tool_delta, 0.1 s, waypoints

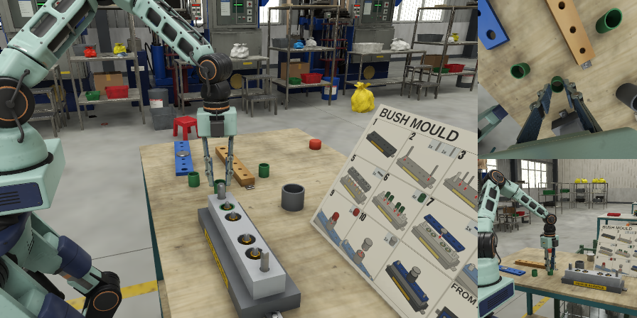R -55 382 807, 1 100 0, 100 -1 6, 31. Base. Camera 431, 0 38 93, 100 1 0

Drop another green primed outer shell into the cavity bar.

R499501480500500499491 B500500500
